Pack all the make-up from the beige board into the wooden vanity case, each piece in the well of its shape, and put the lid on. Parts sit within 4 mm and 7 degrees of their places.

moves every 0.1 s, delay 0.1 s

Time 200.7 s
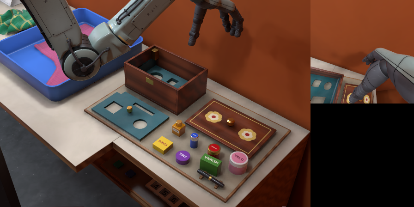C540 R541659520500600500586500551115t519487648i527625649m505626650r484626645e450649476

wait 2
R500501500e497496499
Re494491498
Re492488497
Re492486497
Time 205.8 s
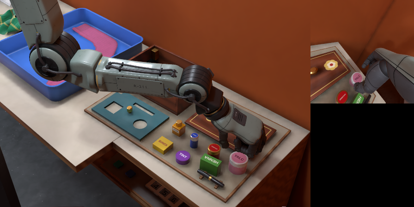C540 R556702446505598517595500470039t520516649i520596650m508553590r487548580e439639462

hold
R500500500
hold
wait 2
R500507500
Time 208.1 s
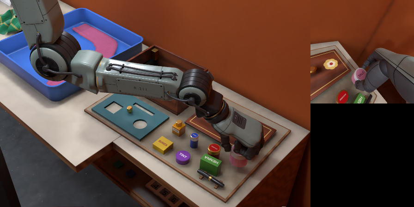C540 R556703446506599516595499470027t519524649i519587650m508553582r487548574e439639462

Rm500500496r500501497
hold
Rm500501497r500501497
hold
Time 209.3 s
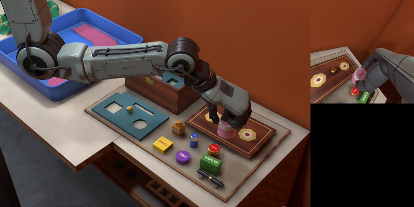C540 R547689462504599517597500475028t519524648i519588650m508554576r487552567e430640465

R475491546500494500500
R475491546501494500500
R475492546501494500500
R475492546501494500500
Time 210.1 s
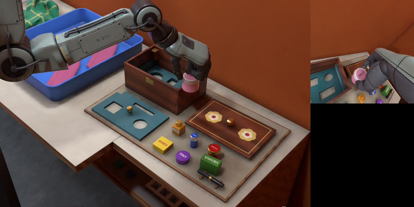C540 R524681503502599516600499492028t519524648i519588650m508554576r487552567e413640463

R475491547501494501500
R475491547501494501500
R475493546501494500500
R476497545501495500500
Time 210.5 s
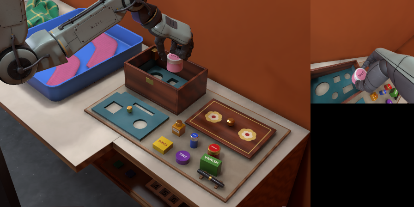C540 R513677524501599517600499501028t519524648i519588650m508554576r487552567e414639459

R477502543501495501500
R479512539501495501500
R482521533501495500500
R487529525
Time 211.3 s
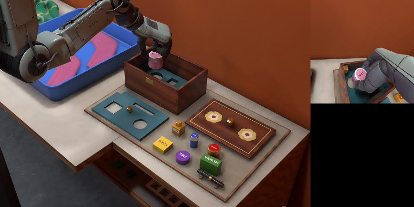C540 R499697549499599517599499511028t519524648i519588650m508554576r487552567e420640461

R499524500
R500513499
R500504499
hold
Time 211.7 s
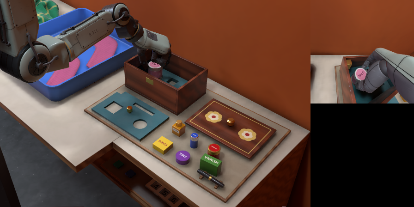C540 R499704549499598517599499511028t519524648i519588650m508554576r487552567e420640461

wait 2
R501502501
R501504501
R501506500
R500508500
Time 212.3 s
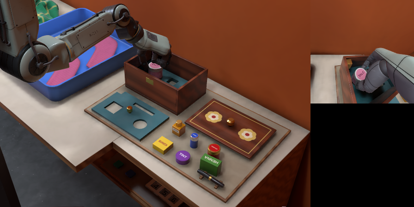C540 R499705549499598517599499511028t519524648i519588650m508554576r487552567e420640462

R500509500
R500508500
R500505500500500499500
R500501500
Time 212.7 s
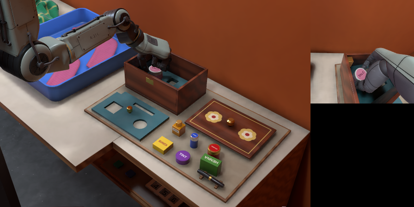C540 R499709549499598517599499511028t519524648i519588650m508554576r487552567e421640462

hold
hold
R500500500t500505499i501495499
R500501500t499500500i500499500
Rt500499500i500501500
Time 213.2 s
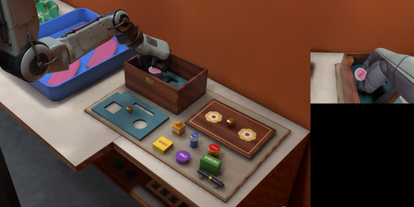C540 R499709549500598517599498511028t519523648i520588650m508554576r487552567e420640462

hold
Rt500499500i500501500
Ri500501500
Rt500496500i500504500
hold
Rt500498500m500499504r500498504
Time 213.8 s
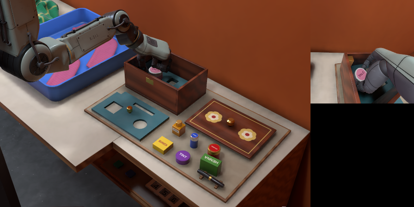C540 R499709549500598517599498511035t519519649i519593650m508554576r487552567e421640462

R500498500t501500500m500500507r500498506
R500486500m500500507r500499506
R500473500m500500507r500499507
R500461498m500499506r500499506
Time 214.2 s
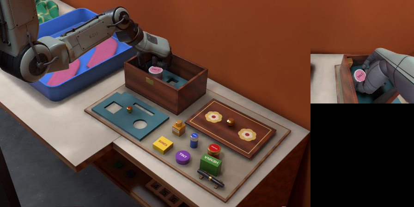C540 R499705549500598518599498511035t519519648i519593650m508553583r487550573e420640462

R502455494499500500500t500498500i500501500m500499505r500499505
R507461481497502500500t500495500i500505500
R512473468495504500500t500493500i500507500
R515489459493506500500
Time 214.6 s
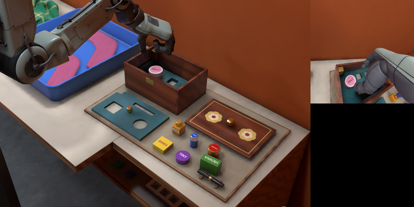C540 R501688543501599515600498509039t519516648i519596650m508552589r487549579e419640460

R517501455492506499500
R517506453492506499500
R517506453492506498500
R517506453492506498500
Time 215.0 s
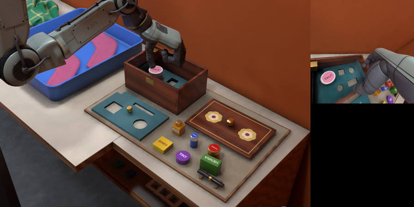C540 R509687523503600504600497500045t519512648i519600650m508552589r487549579e415639458

R517507452492507498500
R517507452492507498500
R518507452492506499500
R518507453492506499500
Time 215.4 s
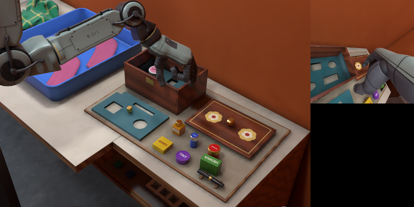C540 R517690499504600492599495490045t519512648i519600650m508552589r487549579e410639458

R517507453492507498500
R517507453492507498500
R518507453491506498500
R518506453491506498500
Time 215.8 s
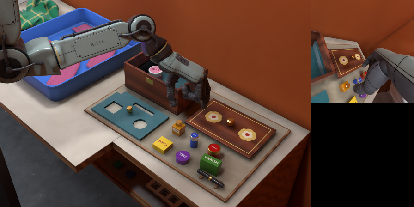C540 R524693480505598482598492482045t519512648i519600650m508552589r487549579e410639461

R518506452492506498500
R518507452492506498500
R517508453492506499500
R516513458492506499500
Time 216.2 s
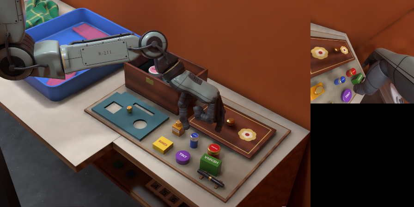C540 R532696459505596471596488475045t519512648i519600650m508552589r487549579e413640464

R513520465493505498500
R508523479496503499500
R503521491498501499500
R501512498
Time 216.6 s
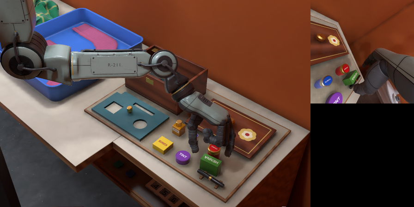C540 R537705446504593464594485470045t519512648i519600650m508552589r487549579e420640466

R500504500
hold
hold
hold
R500508500
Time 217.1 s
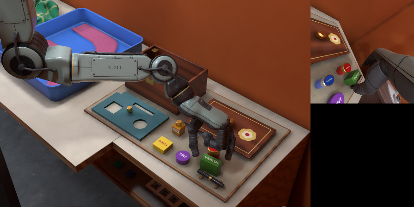C540 R537706445504593463594484470045t519512648i519600650m508552589r487549579e420640466

R500514500
R500515500
R501513500500500501500t500504500i500499500
R501508500t500507500i500496500
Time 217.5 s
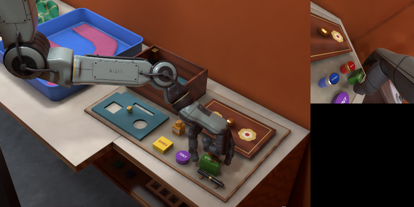C540 R537711445504593463594484470045t519512648i519600650m508552589r487549579e421640466

R500503500
Rt500505500i500496500
Rt500504500i500495500
R500500500i500495500
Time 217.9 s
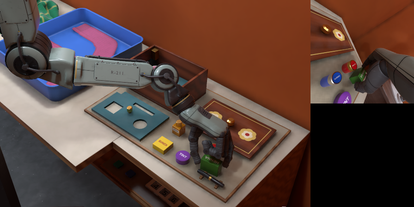C540 R537713445503593463594485470036t519519649i519596650m508552589r487549579e422640466

Rt500499500i500499500
Rt501502500i501497500
R500499500t501507499i501493499m500500497r500500497
R500491500t501510499i501490499m500500496
R500482500m500500496r500500496
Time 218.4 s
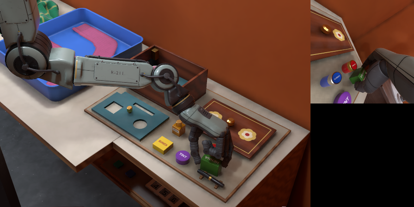C540 R537712445503593463594485470033t520520648i520592650m508552588r487549578e422640466

R500480500t501511499i501490499m500500496r500500497
R500483500m500500496r500500497
R500490500t501512499m500500496r500500497
Ri501490499m500500496r500501497
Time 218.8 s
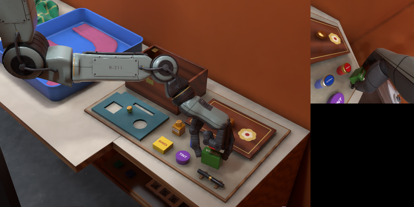C540 R537704445503593463594485470032t520521649i520592650m508552582r487549574e420640466

hold
Rm500500496r500501497
hold
Rt501511498m500501498r500501497
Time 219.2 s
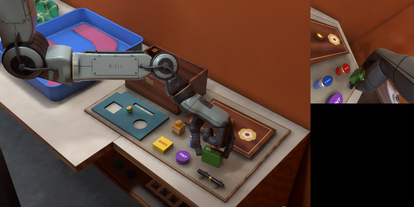C540 R537704445503593463594485470032t520522649i520592650m508552578r487550570e420640466

R500497500
R500486501
R498474505500501500500
R493472520500502500500
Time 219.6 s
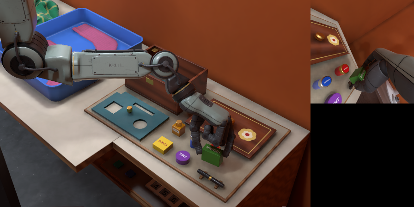C540 R537702446503593463594485470032t520522649i520592650m508553576r487551568e420640466

R487477536500502500500
R484483546500502500500
R484487550500503501500
R484489550500503501500
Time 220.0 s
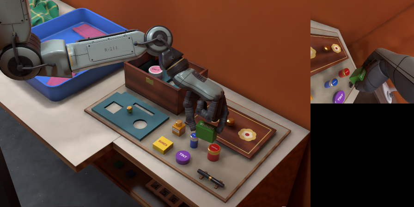C540 R532691459503593463593484467032t520522649i520592650m508553576r487551568e417640465

R484490550501503501500
R483491550501503501500
R483490551501503501500
R483490551501503502500
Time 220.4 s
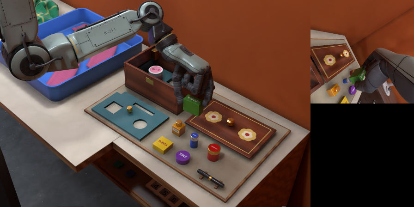C540 R524686481501593463592484463032t520522649i520592650m508553576r487551568e421640465

R483490551501503502500
R483490550501503501500
R484492549501503501500
R485502546501503502500
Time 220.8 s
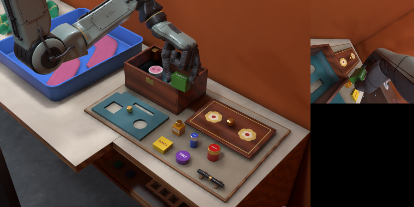C540 R517682504499593464590485459032t520522649i520592650m508553576r487551568e429640471

R487513541
R491524528500502501500
R495532516
R498535507
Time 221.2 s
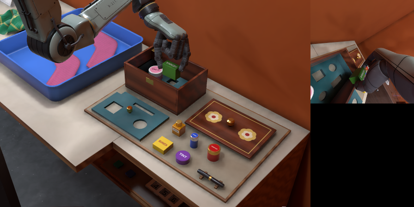C540 R511687521497593463589486456032t520522649i520592650m508553576r487551568e434639481

R499534502
R500530500
R500524500
R500513501
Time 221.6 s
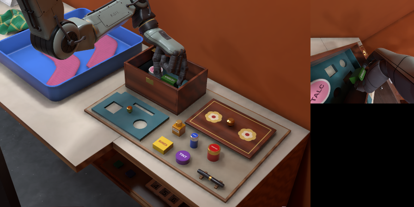C540 R510702522496593463588486456032t520522649i520592650m508553576r487551568e435638483

hold
hold
R499500499
hold
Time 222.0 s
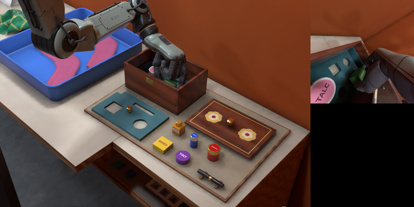C540 R510705523496593464589486456032t520522649i520592650m508553576r487551568e436638484

hold
hold
R501502500501500501500
R501504500
R500506500
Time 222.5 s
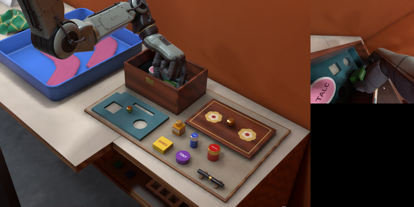C540 R510706523496593465589487456032t520522649i520592650m508553576r487551568e435638483

R500508500
R500509501
R500508501
R499505500
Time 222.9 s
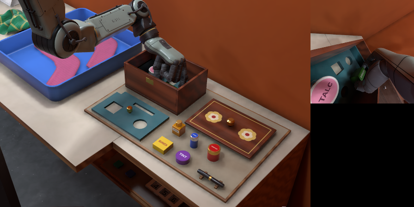C540 R510709523495593465589488455032t520522649i520592650m508553576r487551568e436638484

hold
hold
hold
Rt501508499i501492499m500501499r500501500
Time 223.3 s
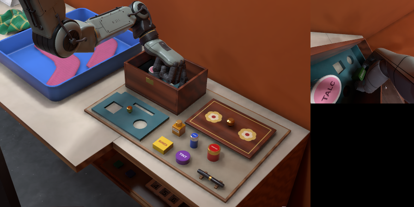C540 R510711523496594465589488455032t520522649i520592650m508553576r487551568e436638484

R500501500t500503500i500497500m500501500r500501500
Rt500499500i500501500m500499500r500499500
Rm500499501r500499500
Ri500501500
Rt500499500i500501500
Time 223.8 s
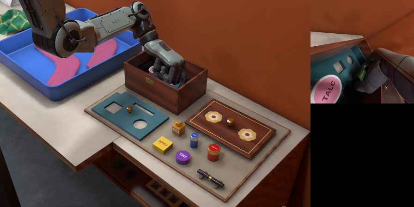C540 R510711523496594465589488455035t520520649i520594650m508553577r487551568e436638484

Rt500497500i500503500
Rt500494500i500504500m500500503r500499503
Rt500496500i500503500m500500507r500499506
R500498500i500501500m500499509r500499506
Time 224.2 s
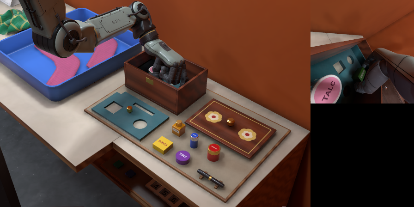C540 R510711523496594465589488455040t519516649i519597650m508553579r487550570e436638484

R500486500m500500507r500499507
R500472499t500503500i500499500m500500506r500499507
R500459499500499500500t500505500i500495500
R501453498500498500500t500505500
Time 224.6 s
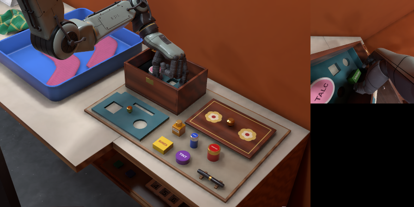C540 R510702523496594465589488456040t519516649i519597650m508552588r487548579e435638483

R505461490499493502500t500504500i500495500
R509475481498488503500t500504500i500496500
R511490475498485503500i500496500m500500499r500500499
R511501473498483504500t500499500i500498500m500500501r500500499
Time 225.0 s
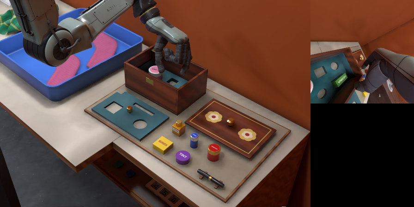C540 R513687517498593464594490468031t519522649i520591650m508552589r487549580e432639477

R511506473498482504500t500500499i500498500m500500501
R512506473498482503500t500501500i500499500r500500501
R512506473498482503500
R511507473498482502500
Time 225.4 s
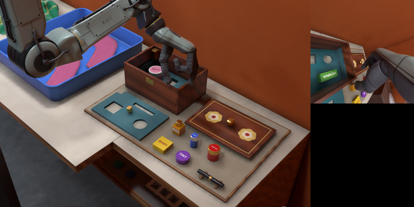C540 R518689505502592461600496495029t519522648i520589650m508552590r487549580e425640467

R511507473499482501500
R511506472499482500500
R511506472499482500500
R511507473499482499500
